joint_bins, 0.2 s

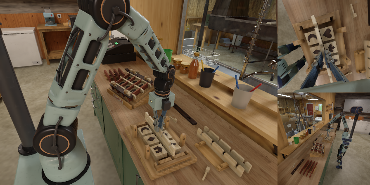R joints 9 21 25 119 -13 43 -65, 432 90 118, 0 0 -100, 100 -1 0, 9. Torso joints 442. Base. Camera 85 -436 650, 36 79 -49, 91 -41 2

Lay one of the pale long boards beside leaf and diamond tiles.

127 131 127 131 125 121 129 0 128 128 128 128
